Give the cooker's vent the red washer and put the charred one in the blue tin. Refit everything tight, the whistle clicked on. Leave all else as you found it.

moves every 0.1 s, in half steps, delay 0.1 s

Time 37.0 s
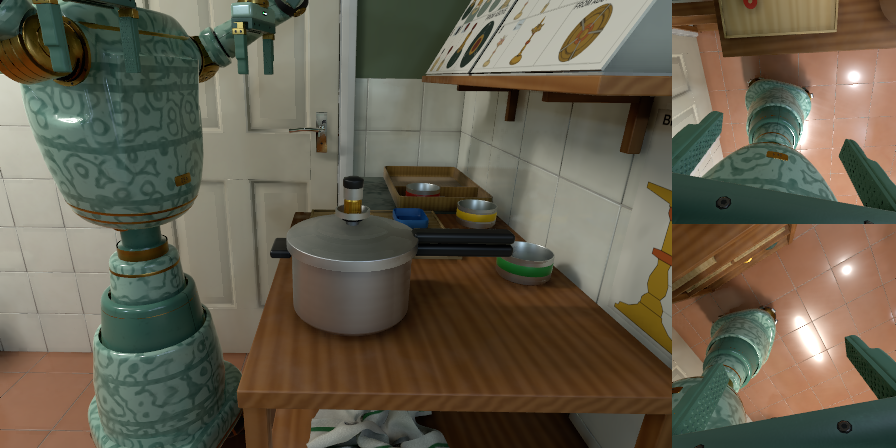C520 R420500401500600501471501404110e349432398 L458498491500600500470500405110e471450561

hold
B501498501
B504491504
B508482508
R501502494 L501500494 B512472512
B515464516
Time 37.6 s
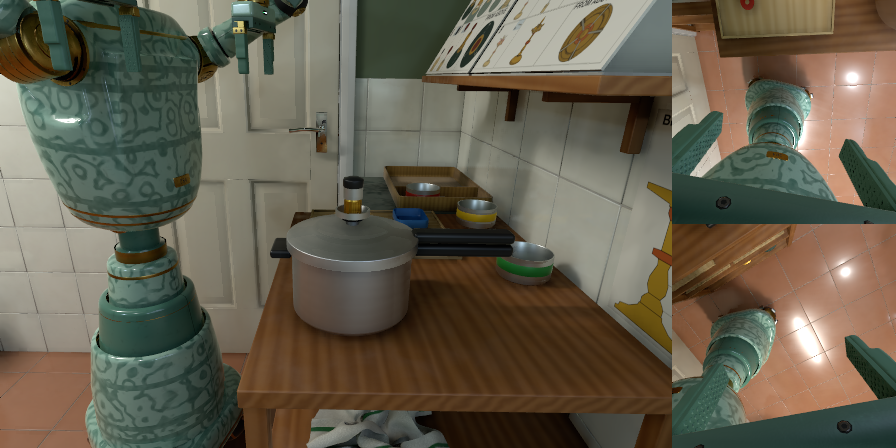C520 R423499397500600501473501404110e351432393 L459498487500600499472500404110e471450558

B519457519
B522450522
B525444525
B527440527
B528437528
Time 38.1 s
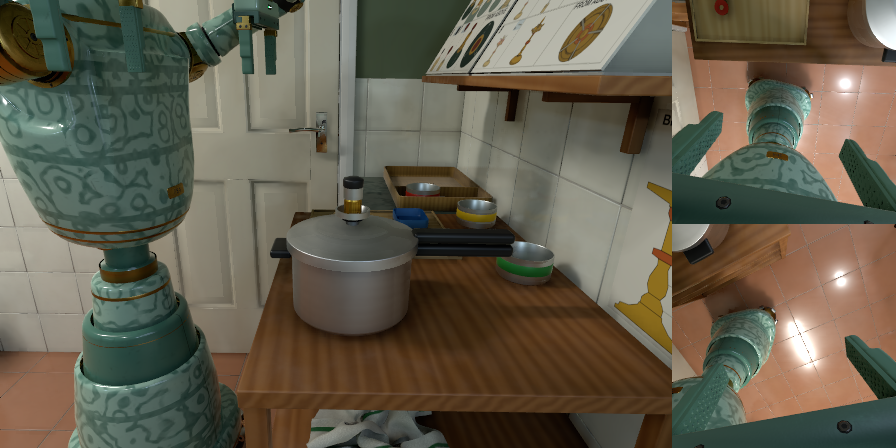C520 R435499374500600501481501402110e363432366 L464498466500600500479500402110e471450540

B529436529
B529435529
B528437528
B527440527
B525443525
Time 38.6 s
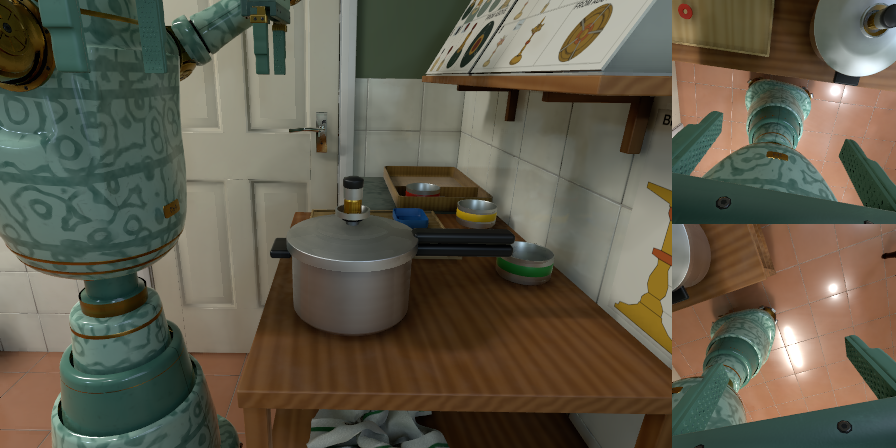C520 R455500344499600501491501400110e383432330 L474498440500600500490500401110e472450514

B523448523
B520455520
B516463516
B512471513
B508480509
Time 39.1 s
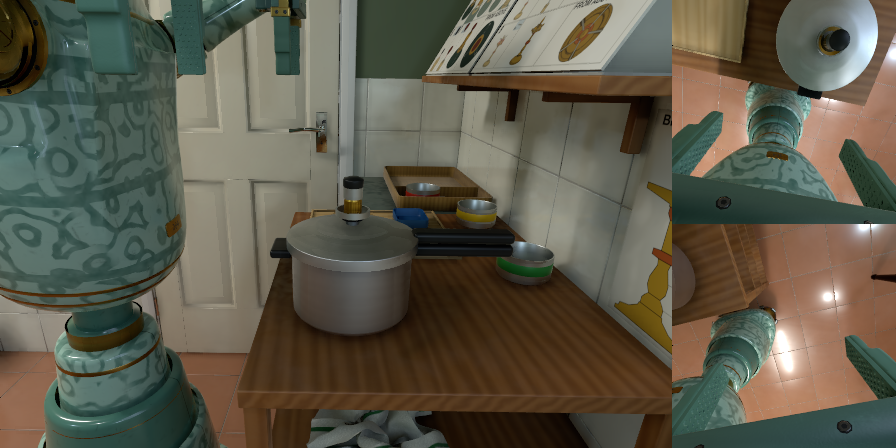C520 R471500324499600501499501400110e404432301 L483498420500600500498500400110e476450492

B505490505
hold
hold
hold
hold
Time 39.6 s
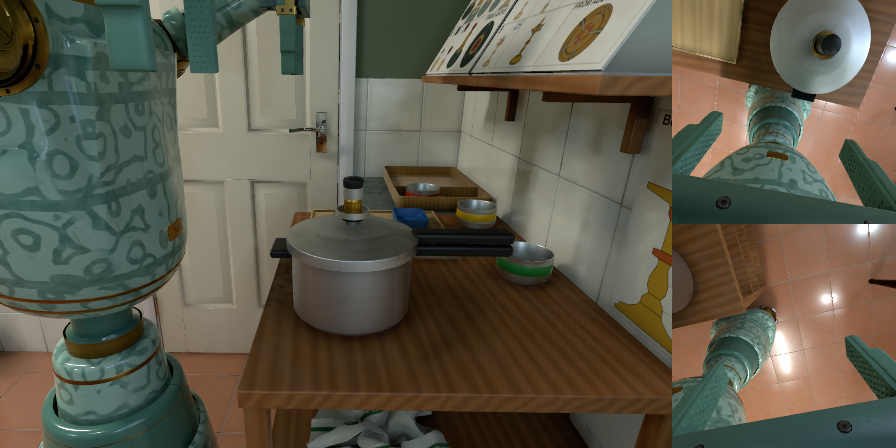C520 R473499323499600501500501400110e406432299 L484498419500600500498500400110e477450490

hold
hold
hold
hold
hold
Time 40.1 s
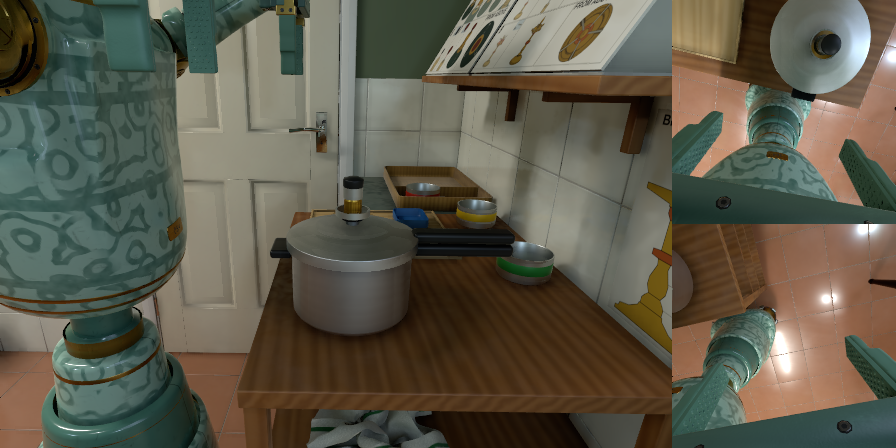C520 R473500323499600501500501400110e406432299 L484498419500600500498500400110e477450490

R500502500e505494495 L500502500e502496500
Re508486491 Le502492500
Re508480491 Le502488500
Re510478490 Le502486500
Re510476488 Le502484502
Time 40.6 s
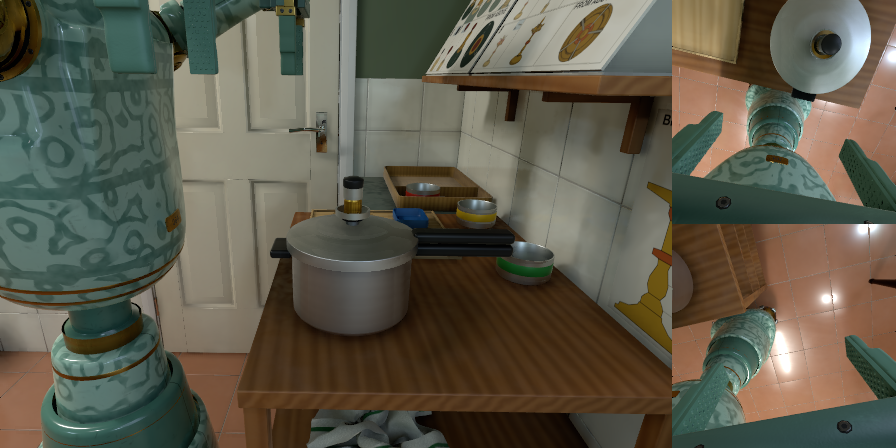C520 R473500323499600501500501400110e407429297 L484498419500600500498500400110e477448490

R500500498e512474488 L498500500e502482502
Re514472488 Le502482500
Re514470488 Le502480500
Re514472488 Le502480500
R500500500e516474489 Le502482500
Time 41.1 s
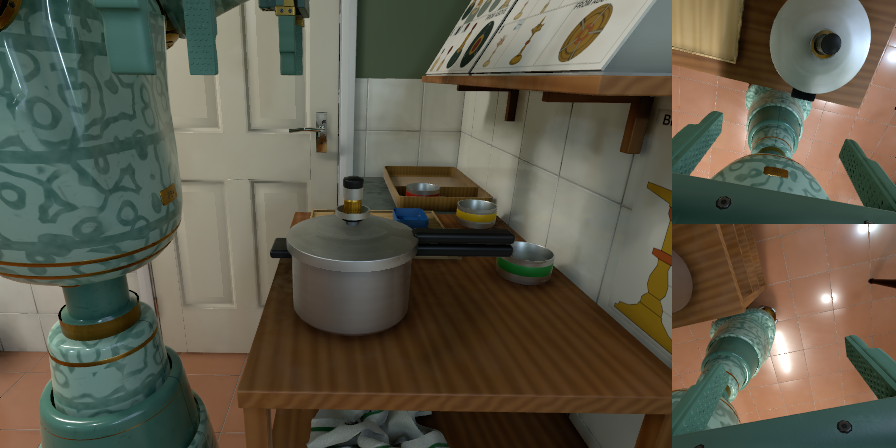C520 R473500322499600501500501400110e410422294 L484498419500600500499500400110e477443490

Re514474490 Le502482500
Re514478492 Le502484500
Re511480494 L498498500e502486500
Re509484495 Le502488500
R500496500
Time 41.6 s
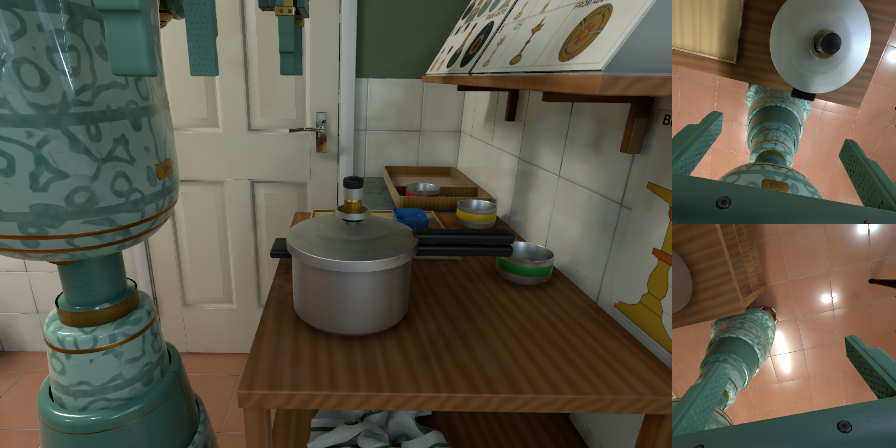C520 R473500322499600501500501400110e414416292 L484498419500600500498500400110e478439490

Re503494496 L500496502e500494502
L500496502
hold
L498500500
hold
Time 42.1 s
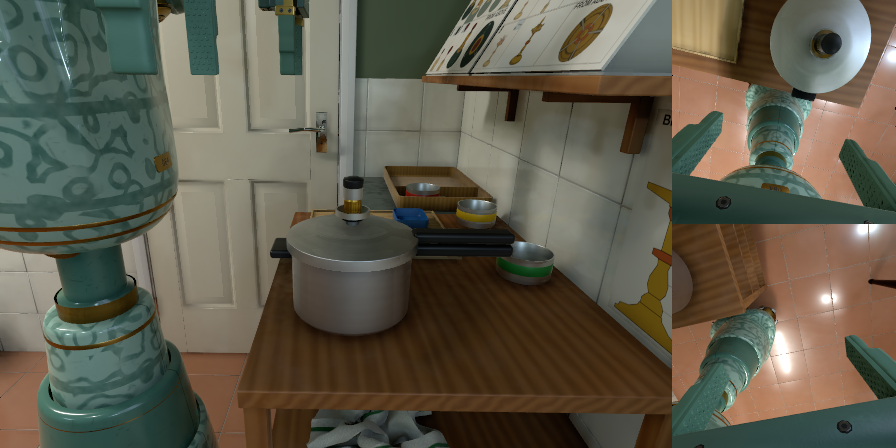C520 R473500322499600501500501400110e415414291 L484498419500600500499500400110e478438490

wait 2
R498498498500504500500
R497498491502510498500
R497500483505516497500e478518484
R496500475507522495500e472528477
R495504471509528495500e468534474
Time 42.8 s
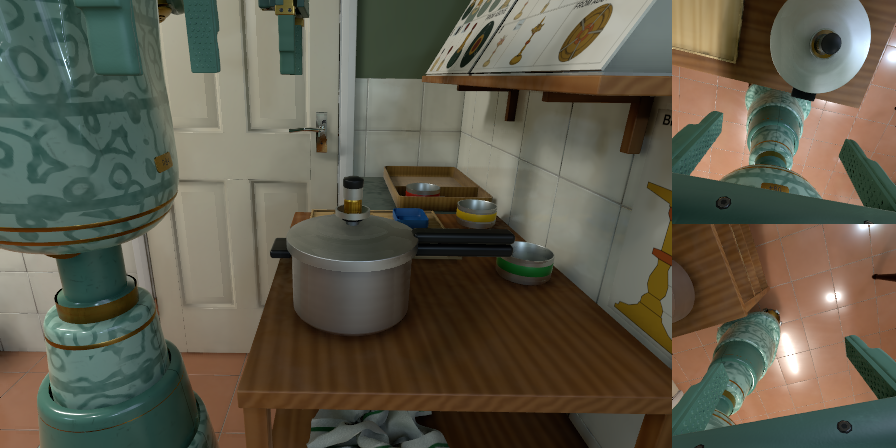C520 R473500320501600503491503400110e413416290 L484498419500600500499500400110e478438490

R495508471511532496500e465542469
R495514471513536496500e463554467
R494518475514538498500e465562466
R497526481518540499500e469574466
R501534492522540502500e481580468
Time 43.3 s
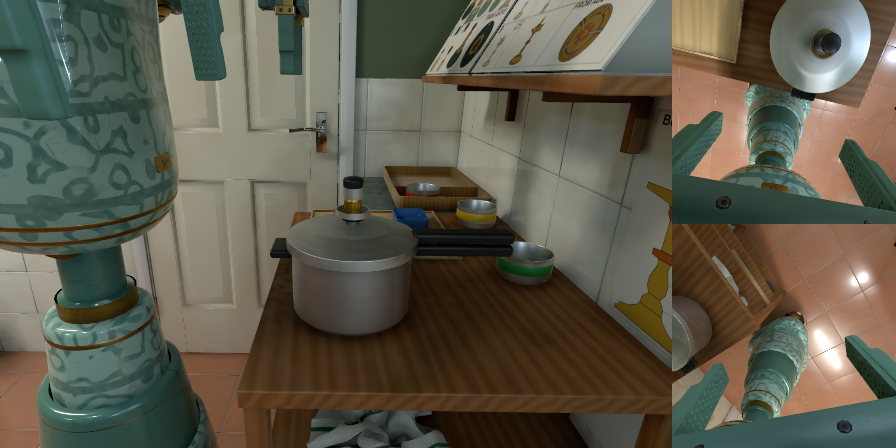C520 R472504312507598516457518411110e402432280 L484498419500600500499500400110e478438490

R505542505524538504500e491590470
R511544518523534508500e505596472
R518546534523528510500e526594480
R527546545518524511500e543588487
R531542556514518513500e556582492
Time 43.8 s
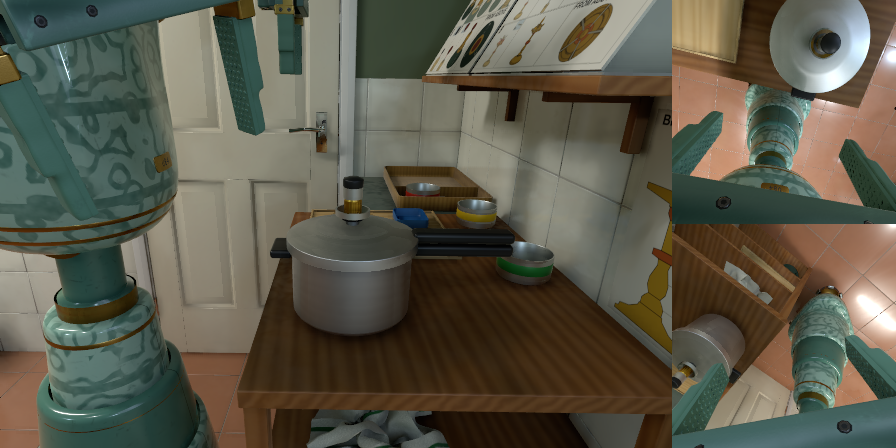C520 R475514317508594533434529431110e402452274 L484498419500600500499500400110e478438490

R535534565510514514500e569572500
R536528571505510515500e580562508
R537522569498506512500e587536515
R537514565492504511500e588514519
R536506559486502508500e589500526
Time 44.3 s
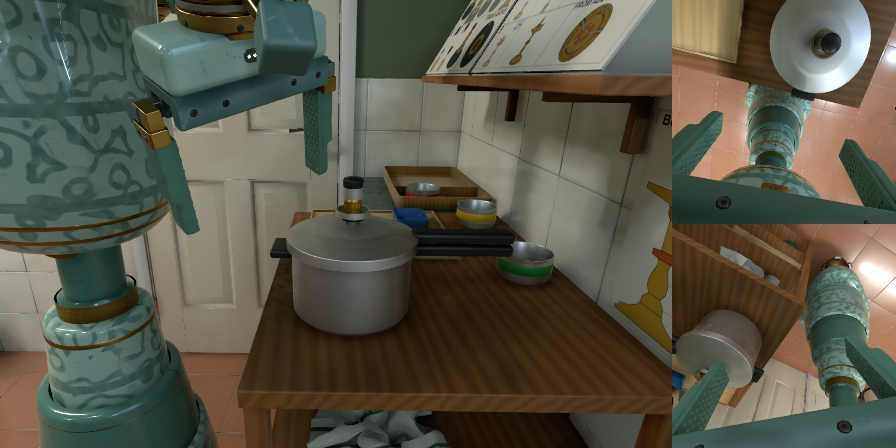C520 R484522334499593536424523439110e421469275 L484498419500600500499500400110e478438490

R534500551481502507500e584490529
R532496538477502502500e578476532
R531492530476504500500e566470530
R529490519476504498500e559468533
R526488513476504496500e549464531
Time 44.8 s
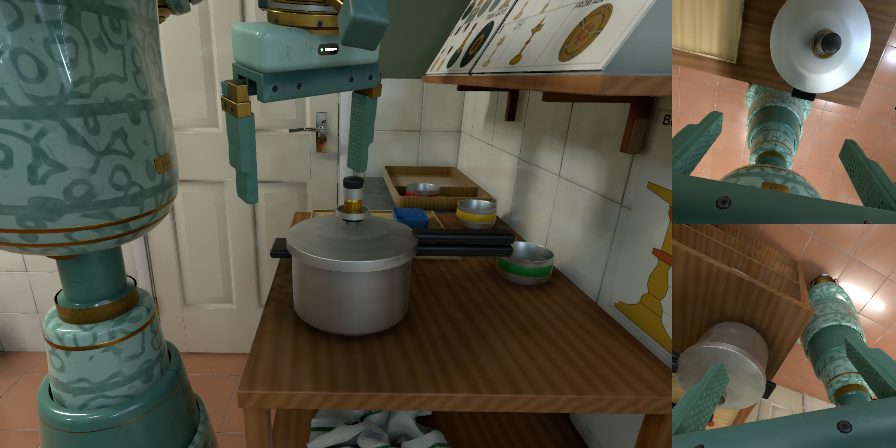C520 R493522345496598518422508439110e443465283 L484498419500600500499500400110e478438490

R521486506479504494500e536464525
R518486501481504495500e529468521
R514488498485502495500e523474518
R510492500490502496500
R504496501494502499500
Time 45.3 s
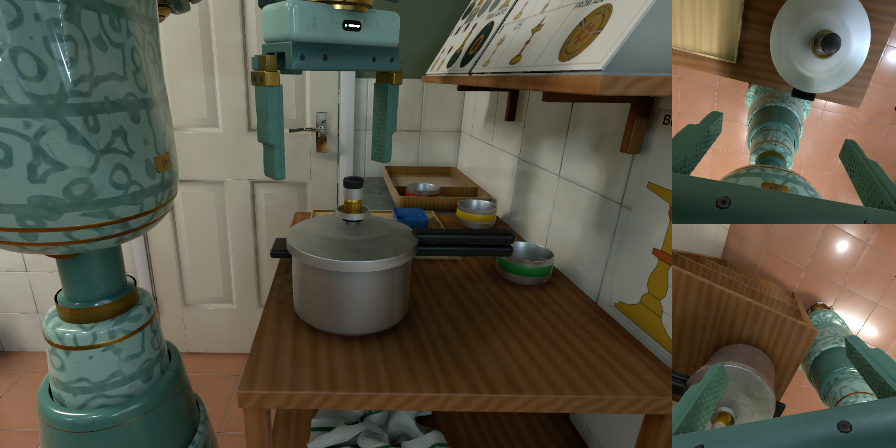C520 R498520346500600501420501440110e452457290 L484498419500600500499500400110e478438490

R500498500498500500500
hold
hold
L509514494500500500460
L523532486500500500460
L539554476500500500460
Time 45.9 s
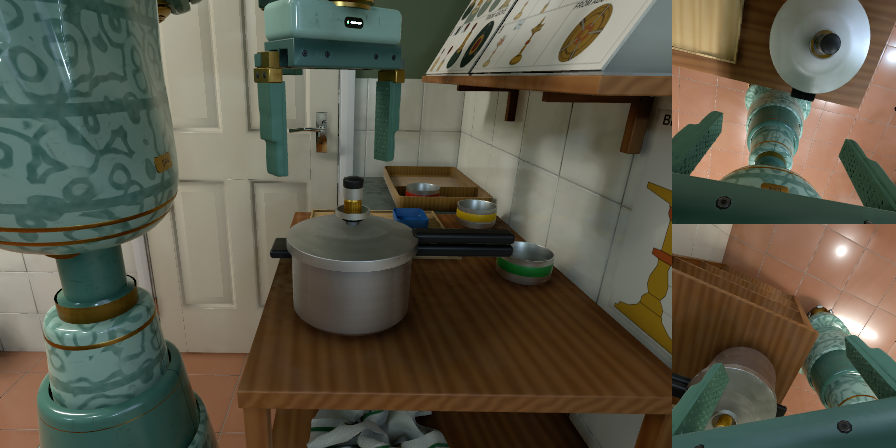C520 R498519346500600500420500440110e453456290 L484499419500600500499500400102e478438490

L550570468
L557578465
L559582464
L559582464
L553574467
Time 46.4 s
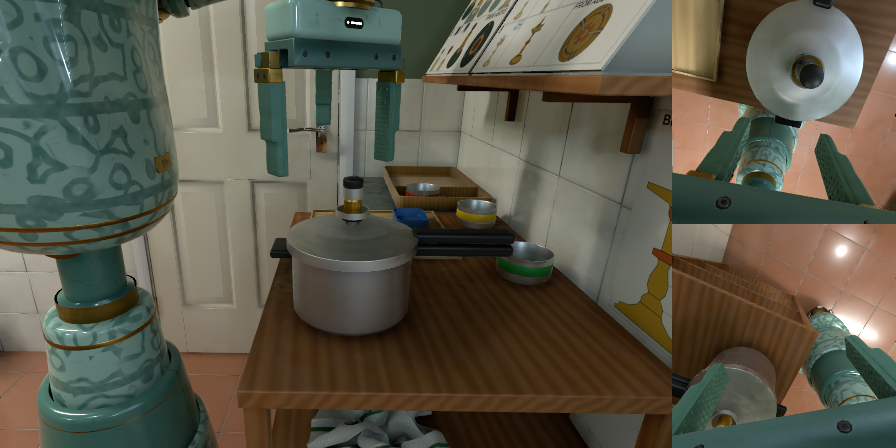C520 R499519346500600500420500440110e453456290 L498517411499600500499500400062e483449479

L539556474
L527536484
L514516492
hold
hold
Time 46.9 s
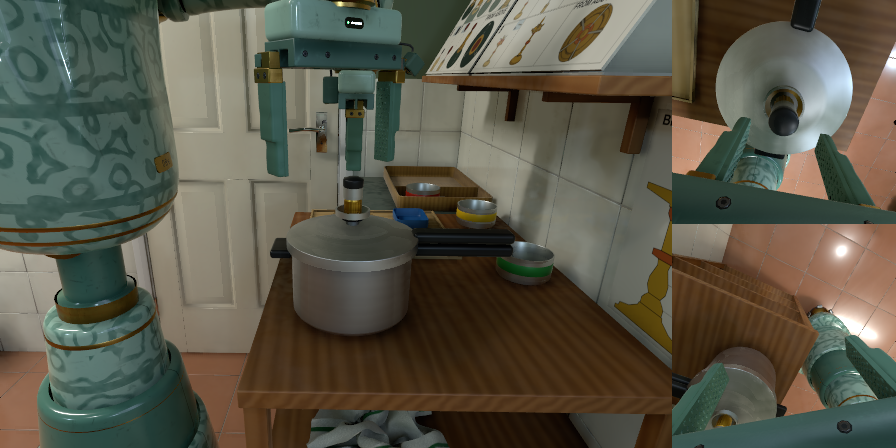C520 R499519346500600500420500440110e453456290 L507530405500600500499500400062e484458471

hold
hold
L500512500500500500485
L500526500
L500538500
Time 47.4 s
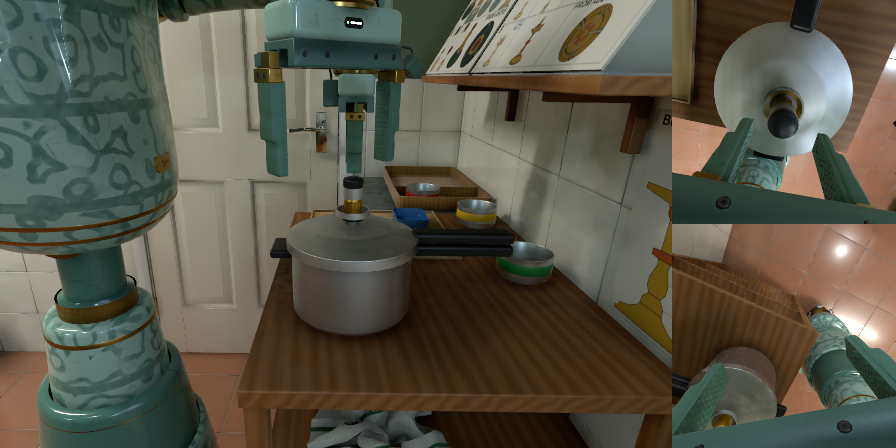C520 R499519346500600500420500440110e453456290 L507531405500600500499500400046e484458471

L502540500
L500534502
L500524502
L498514502
L498508500
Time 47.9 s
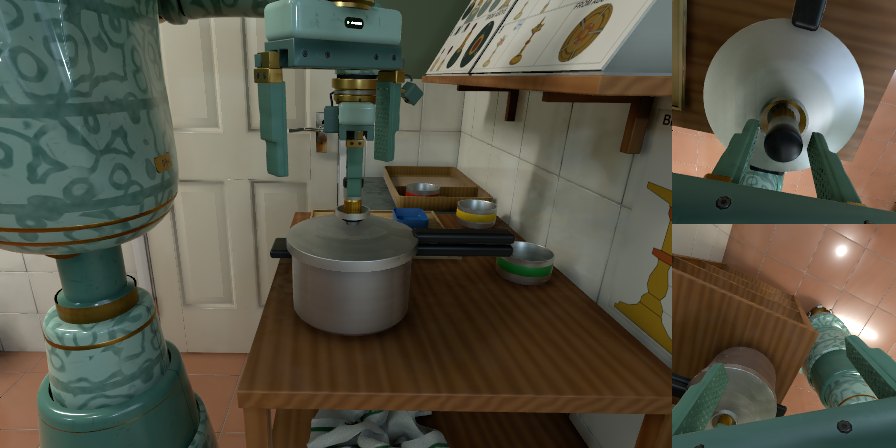C520 R499519346500600500420500440110e453456290 L508540405500600500499500400047e484464470

hold
hold
L500500500498500500460
L500500500498500500460
L500500500500500500469
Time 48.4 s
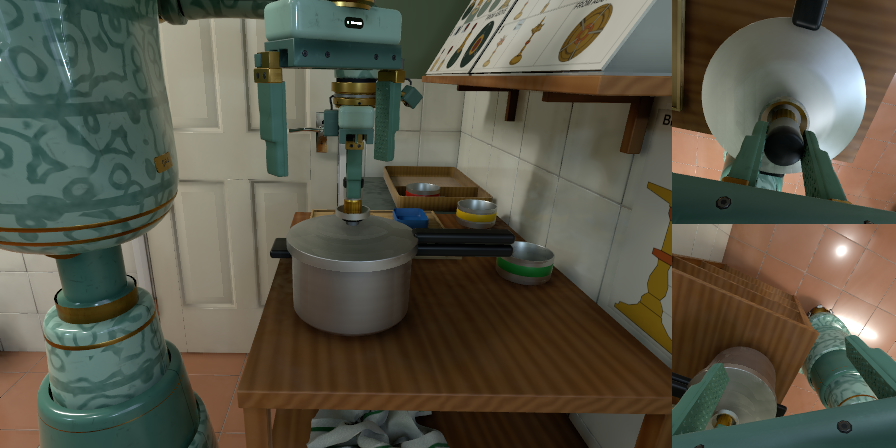C520 R499519346500600500420500440110e453456290 L508541405500600500499500400031e484465470

hold
L500496500
L500484500
L500468500
L498462500
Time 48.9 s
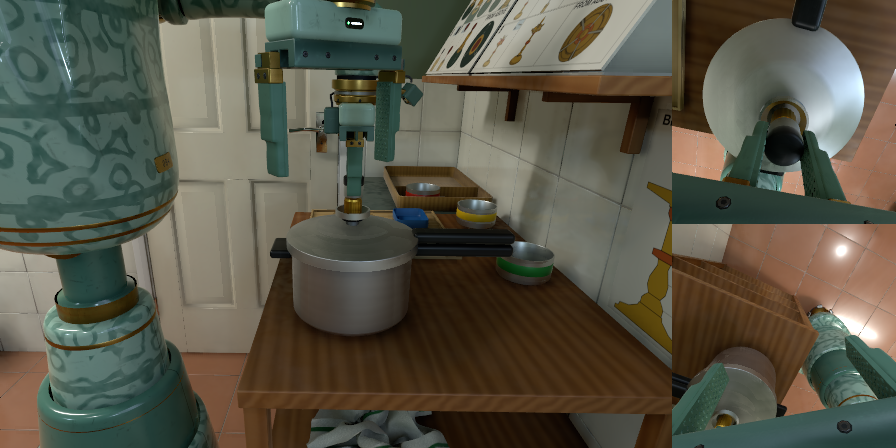C520 R499519346500600500420500440110e453456290 L508539405500600500499500400030e484464470

L498466500
L500478500
hold
hold
hold
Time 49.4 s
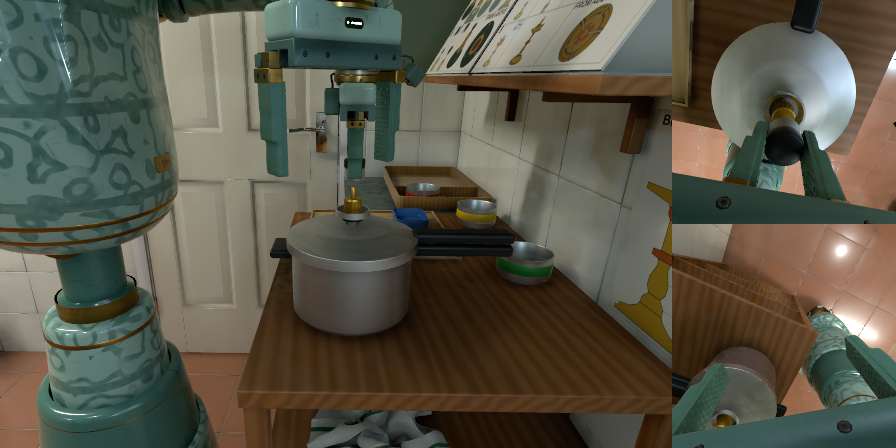C520 R499519346500600500420500440110e453456290 L508533405500600500499500400030e484460470

L501498518
L507498542
L514498571
L518500593e494502578
L520500605e489500585
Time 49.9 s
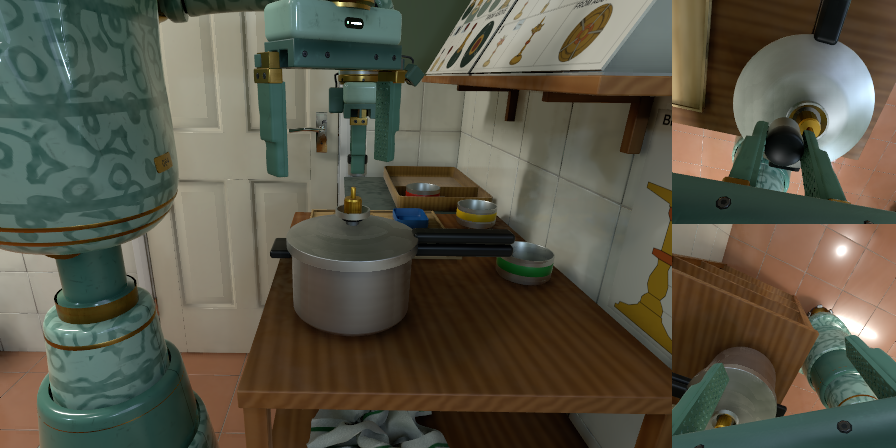C520 R499519346500600500420500440110e453456290 L510533416500600500499500400030e484459478

L520500607
L521500609
R500500502500500500460 L519504611
R503504517500500500460 L519514609
R506508538500500500461 L519530603
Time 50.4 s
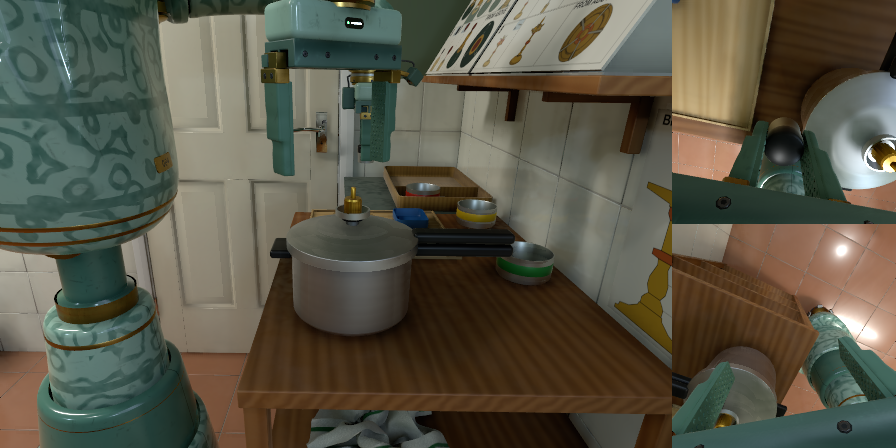C520 R499519346500600500420500440083e453456290 L515534444500600499499499400030e479458501

R509514563 L518550593
R514518584 L514568582
R515522598 L509586563
R515522602 L505598543
R514522604 L501606527
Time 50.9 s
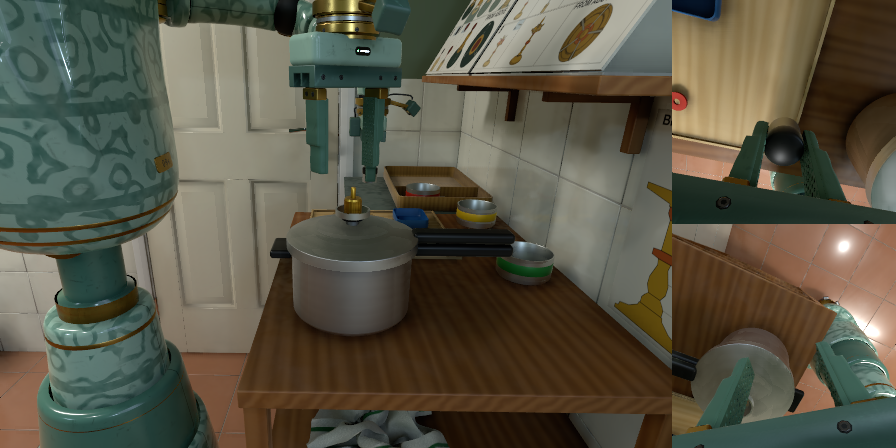C520 R502524366499600500420499440060e465456302 L519551465499600500499500400030e474466512

R514522604 L499606516
R514524606 L498604512
R514524604 L498594510
R515522598502500498500 L499570506
R513518590 L500544502
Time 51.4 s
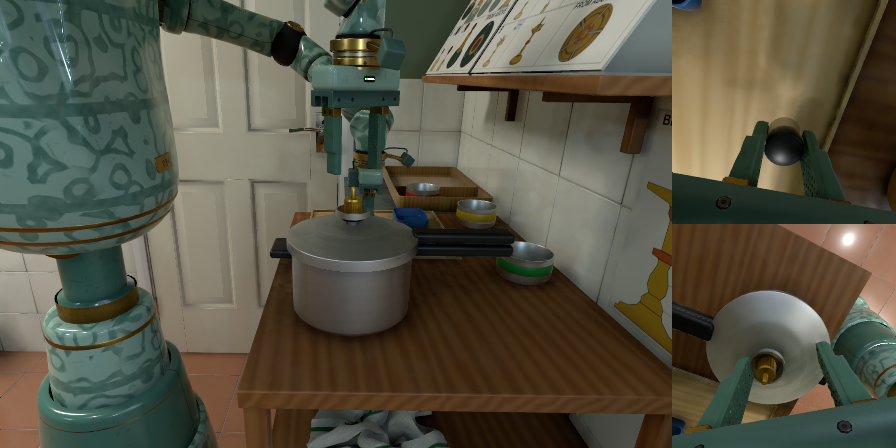C520 R506531393499600499420499440060e478459325 L519578470499600500499500400030e473482508

R509512565 L498520500
R505508543
R502504521 L498498498500502500500
hold
hold
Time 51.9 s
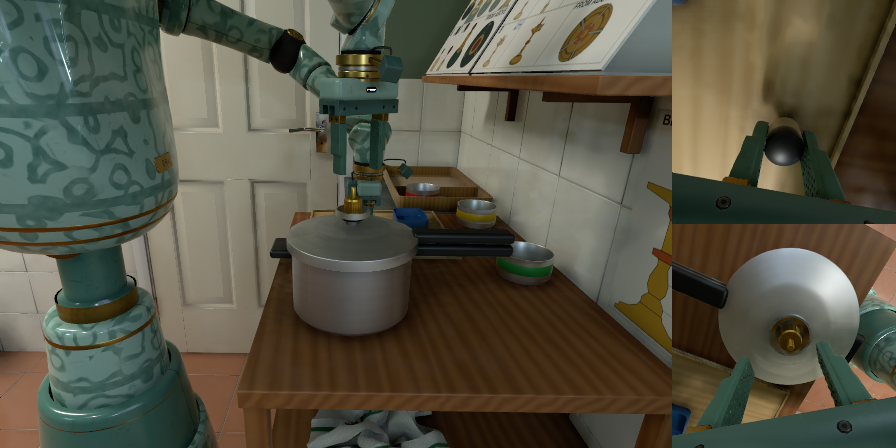C520 R508534406500600500420500440060e482462340 L519582470500600500498500400030e473486507

hold
hold
hold
R498498498 L498498498
hold
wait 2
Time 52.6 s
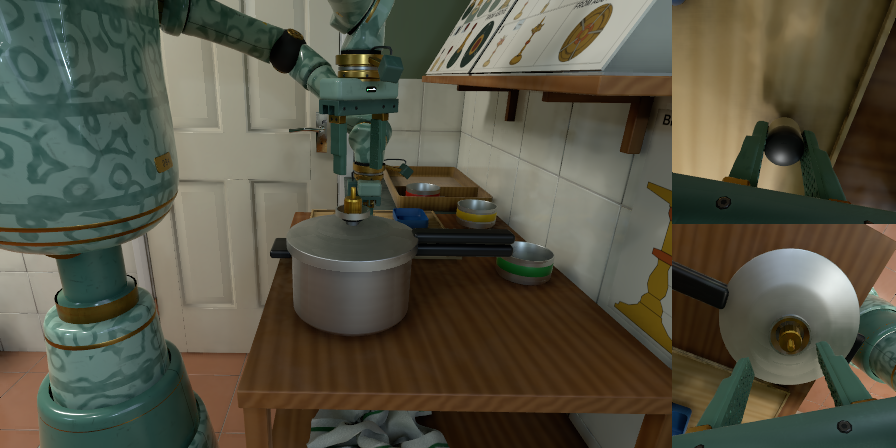C520 R508533405500600500420500440060e482462340 L519582470500600500498500400030e473486506

R494512499
R489528496500500500483
R489544496 L500506500
R492552497 L500514500
R496546499 L498516500
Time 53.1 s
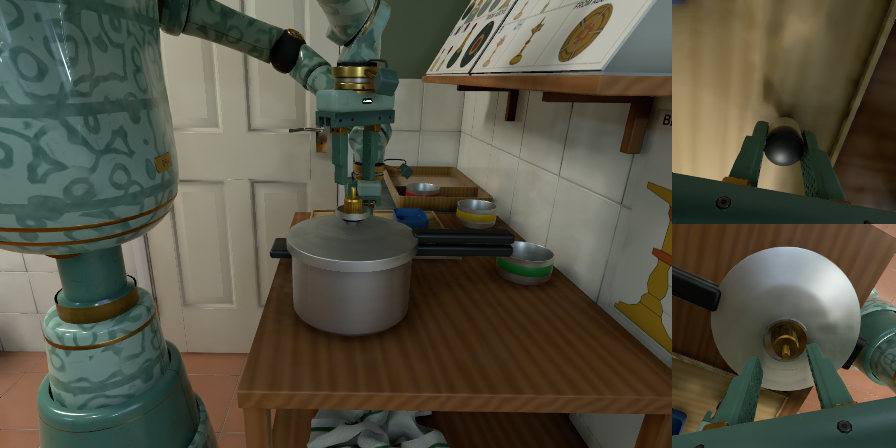C520 R506539405500600500420500440043e482465339 L519583470500600500498500400030e473486506

R498534500 L498512500
R498520500 L500508500
R498512500 L500506500
hold
L498500500
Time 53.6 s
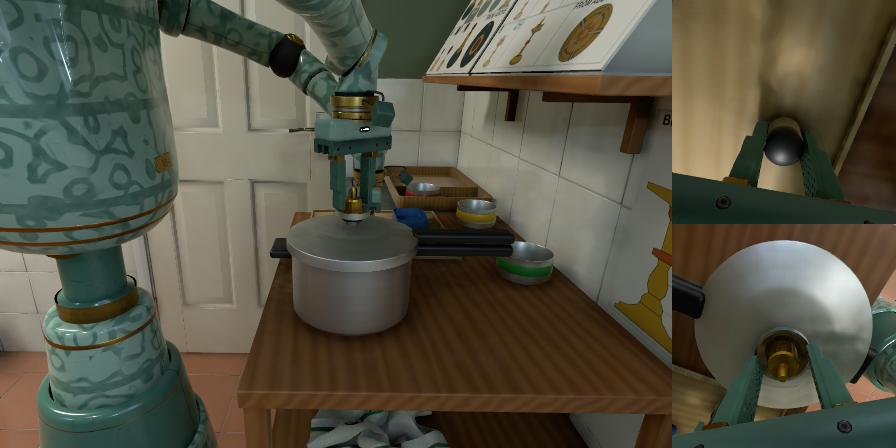C520 R506547405500600500420500440043e482470340 L519586470500600500498500400030e473489505

hold
R498500500500500500460 L498500500500500500520
R498500500500500500460
R500500500500500500469
hold
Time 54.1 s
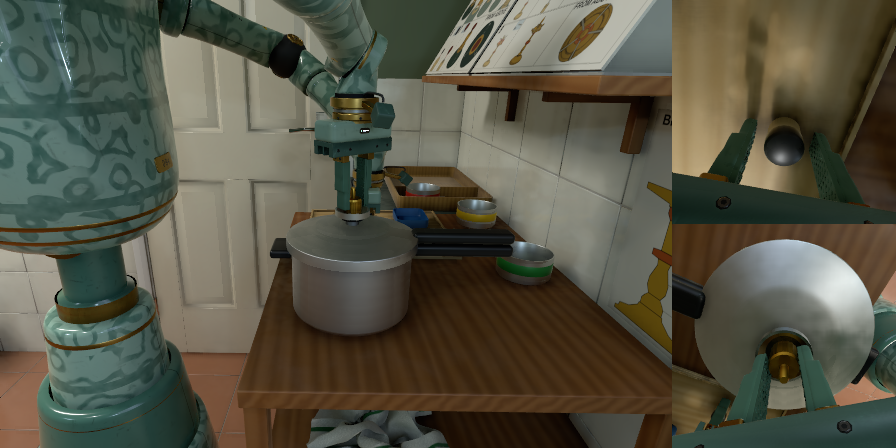C520 R506547405500600500420500440026e482470340 L519586470500600500498500400050e473489505

hold
hold
R498500500500454500500 L500482500
R498500500498408500500 L500462500500500500528
R498500500498388502500 L498440500
R498500498498386502500 L492422497
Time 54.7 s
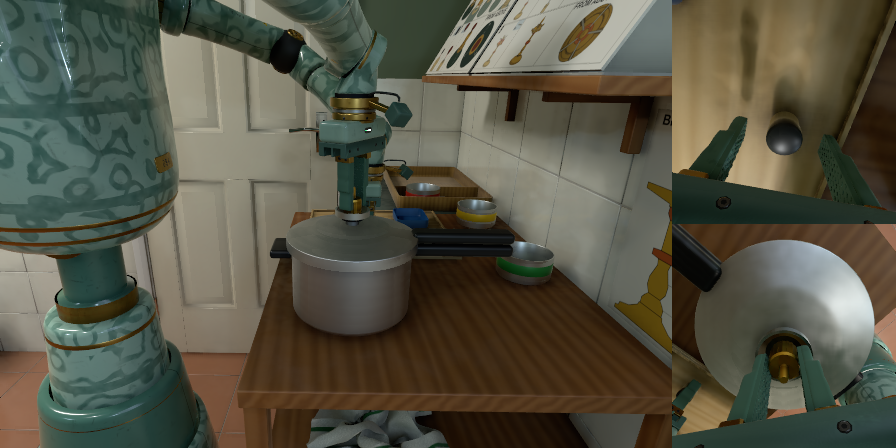C520 R506547405500600501451501413026e482472339 L519581470500600500498500400079e473486506

R496500497498384502500 L483408493
R496500497498386502500 L476404488
R496500497498386502500e494528499 L471400483
R496500497496386501500 L469400482
R497500495496386499500 L470406485
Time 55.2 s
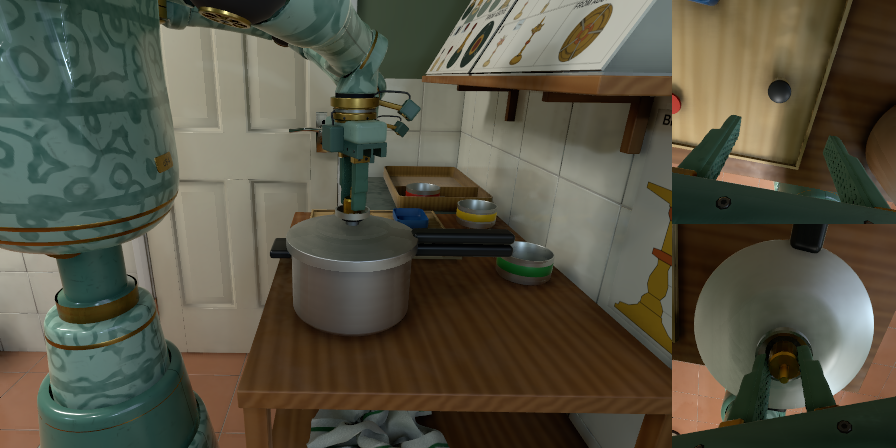C520 R506547405500600501551501414026e480478338 L514557467501600500498500400078e472471515

R497500495498386500500 L474418485
R497500495498384500500 L480436488
R497500495498384500500 L485458491
R499500496496386499500 L491480494
R499500496496386499500 L496492497502498500500
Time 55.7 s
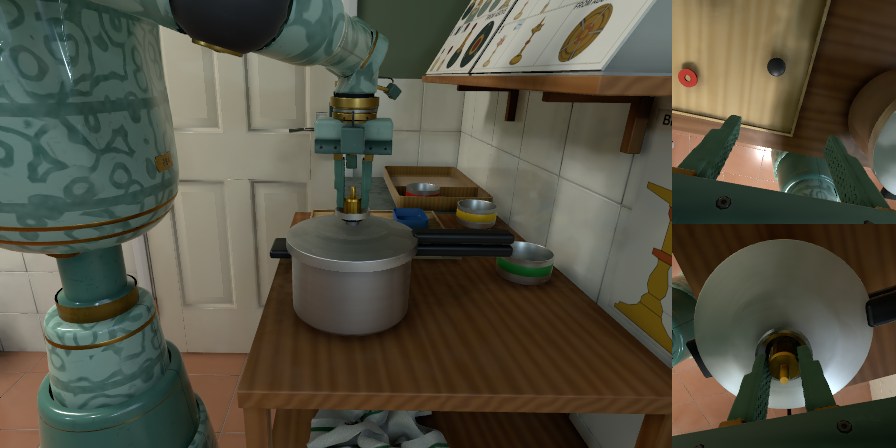C520 R506547405500600501600500501026e479484338 L509540464500600500498500400078e469460519

R499500496498386500500
R499500496498386502500 L498498498500500500500
R499500496498384502500 L498500498
R499500496498384502500
R499500496498386502500
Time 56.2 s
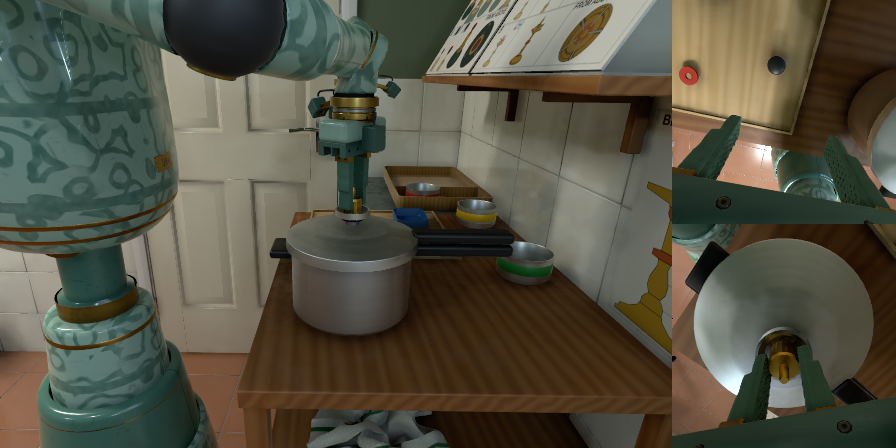C520 R506547405500600501549499587026e478488338 L509540464500600500499500400078e469460518

R499502496498386500500e493524505
R499502496498386500500
R499502496498386500500
R499502496496384499500
R499502496496384499500
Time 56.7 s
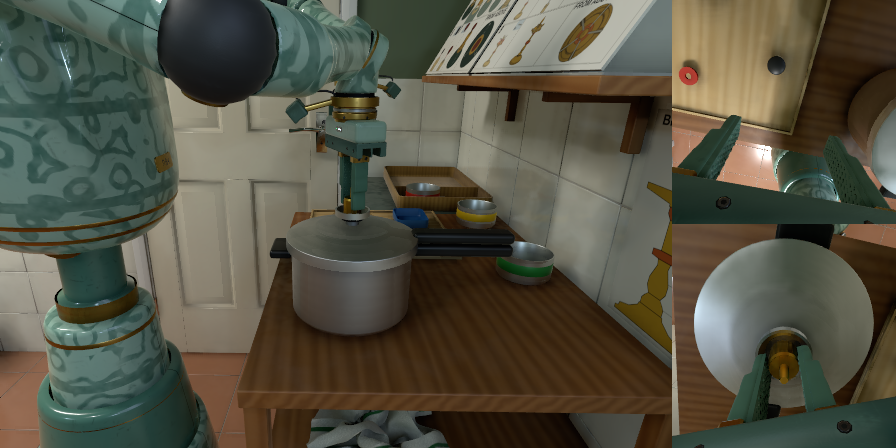C520 R506547405500600501450499587026e476493338 L509540464500600500498500400078e469460518

R499502496498384500500
R499502496498394500500
R499502496498432500500
R499502496498474500500
hold
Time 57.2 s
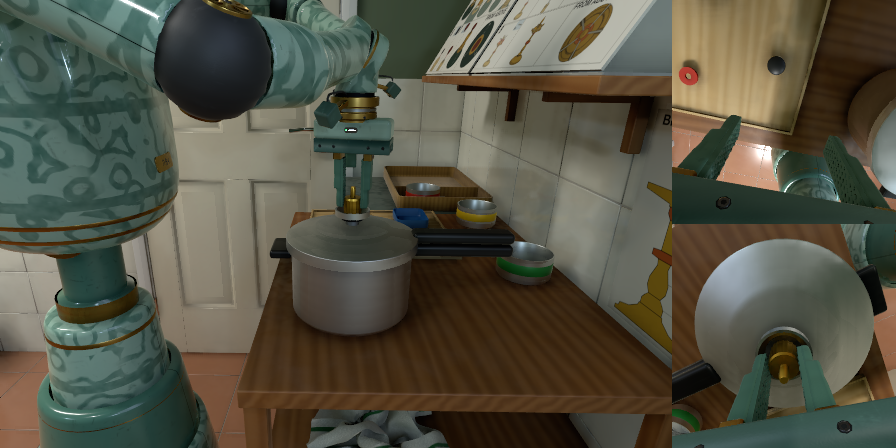C520 R506547405500600501402500522026e475496339 L509540464500600500499500400078e469460518

R499502496498500500500
hold
R498500498500500500500
hold
hold
hold
R498498500500500500500
hold
hold
hold
R498498500500500500500
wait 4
R498498500500500500511
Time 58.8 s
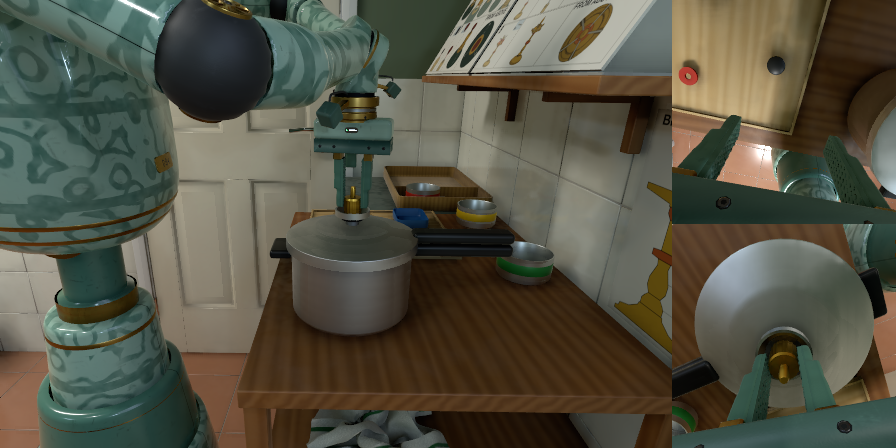C520 R506547405500600501402500520026e475496339 L509540464500600500498500400078e469460518

hold
hold
R500500500
R500500498498524500500
R498502498498568500500
R498502498498600500500
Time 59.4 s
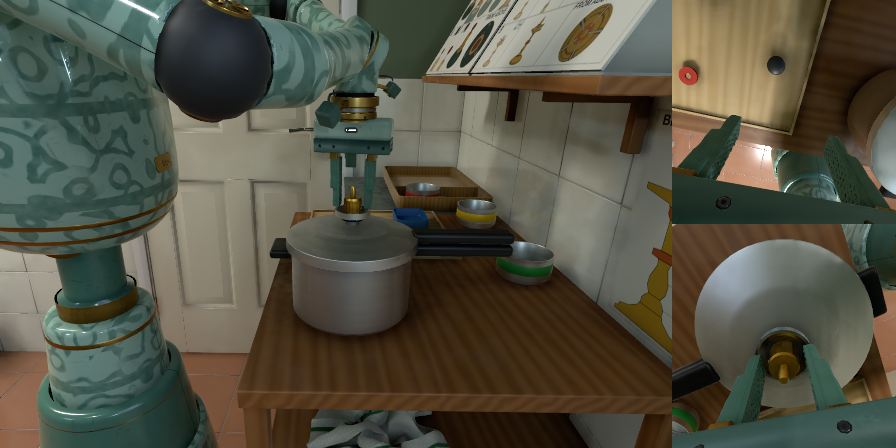C520 R506547405500600501403500526037e475496339 L509540464500600500498500400078e469460518

R498500498500612498500
R500498500500616498500
R500498500502616498500
R500498502502614500500
R500498500500614500500
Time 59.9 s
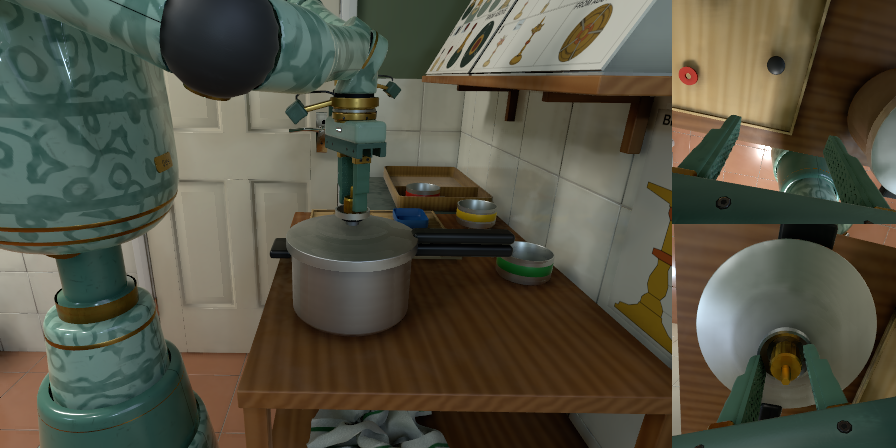C520 R506547405500600500468500595037e477491338 L509540464500600500498500400078e469460518

R500498500500616498500
R498498500500616498500
R498498500500614500500
R498498500500614500500e504488501
R500500502500614498500
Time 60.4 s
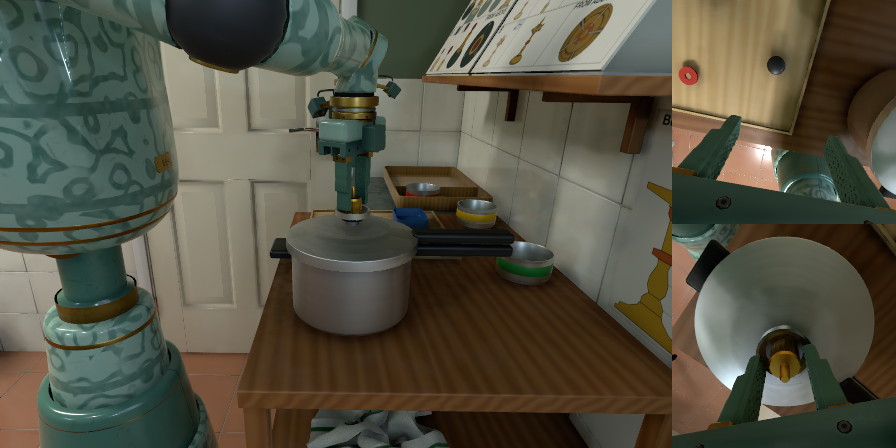C520 R506547405500600500574500568037e479486338 L509540464500600500498500400078e469460518

R500500502502614498500
R500498500502614498500
R498496500500614500500
R498498500500614500500
R500498502502614498500
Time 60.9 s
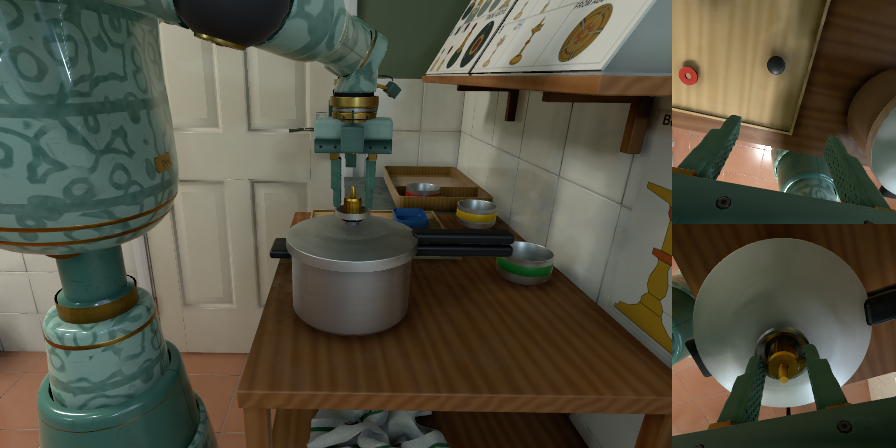C520 R506547405500600500598500480037e480482338 L509540464500600500498500400078e469460518

R500498502502614498500
R500498500502614500500
R498500500502614500500
R498498500500616500500
R498498502500614500500
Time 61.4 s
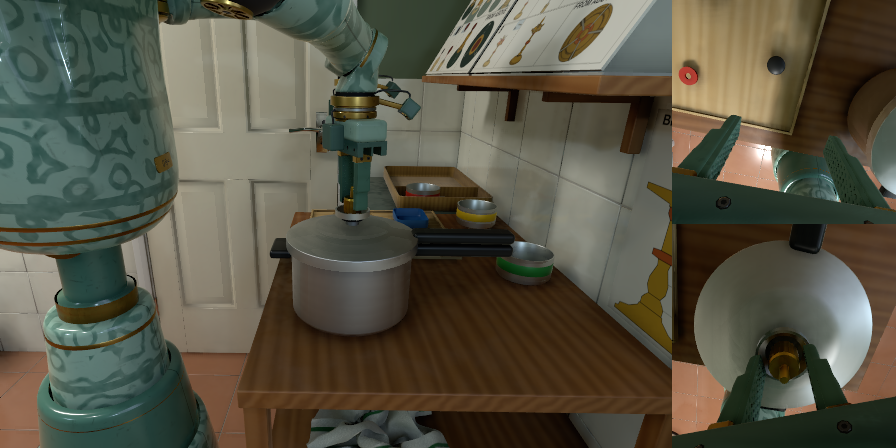C520 R506547405500600500532500405037e481476339 L509540464500600500499500400078e469460518

R500498502502614498500
R500498500502594498500
R498498498500550500500
hold
R500500500
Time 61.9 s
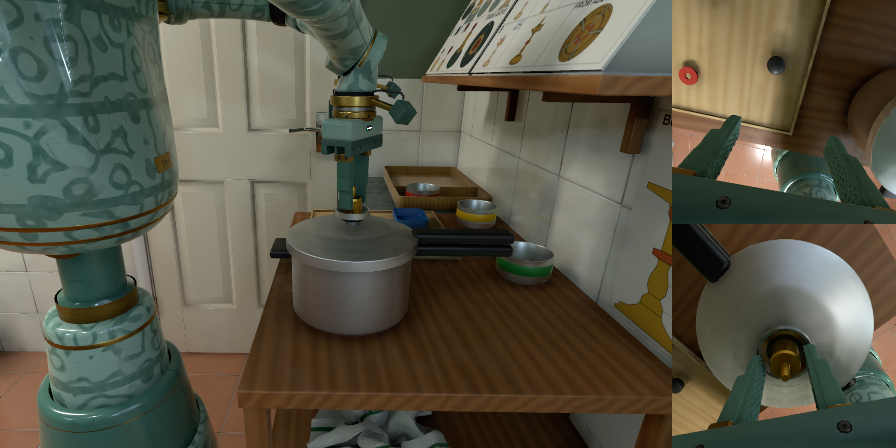C520 R506547405500600500450500413037e482471340 L509540464500600500498500400078e469460518

R500500500500500500463
hold
hold
hold
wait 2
R500498502500452500500
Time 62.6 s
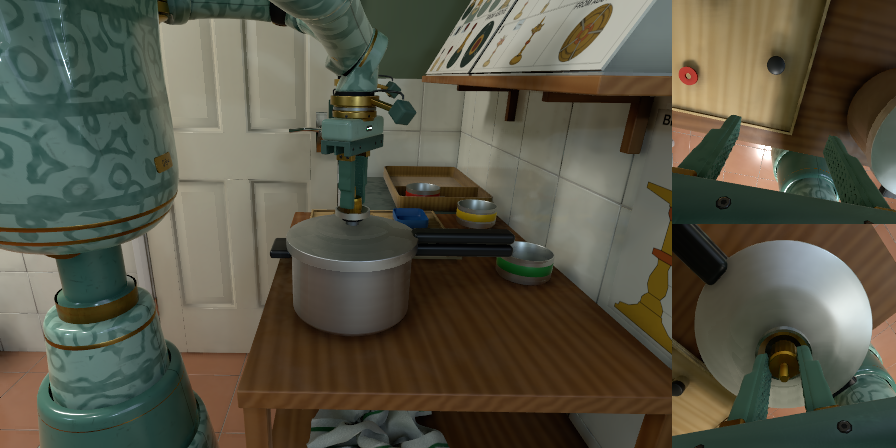C520 R506547405500600500450500414026e482471340 L509540464500600500498500400078e469460518

R498498500500406500500
R498498500500388500500
R498498500500386502500
R498498500500386502500
R498498500498384502500
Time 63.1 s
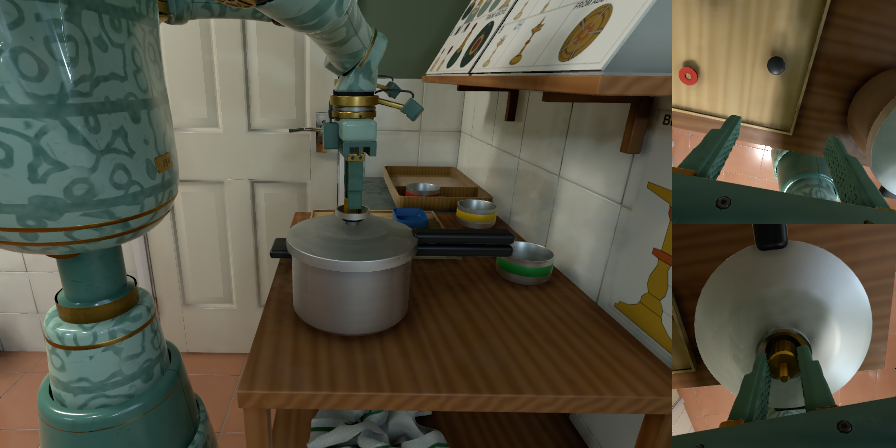C520 R506547405500600500521500402026e481475339 L509540464500600500499500400078e469460518

R498498500498384500500
R498498500498386500500
R498498500498386500500
R498498500498386500500
R498498498498384502500
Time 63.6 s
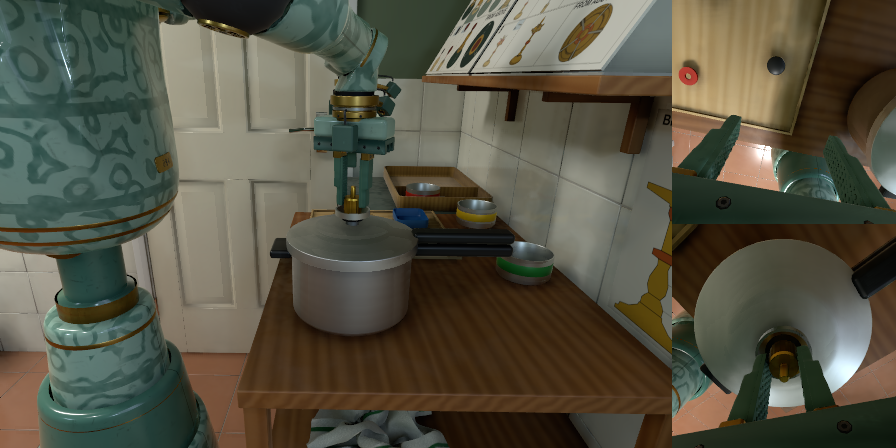C520 R506546405500600500595500469026e480481338 L509540464500600500499500400078e469460518

R498498498498386502500
R498498498500384502500
R498498500500384502500e492526501
R500498500498386502500
R500500500498386502500
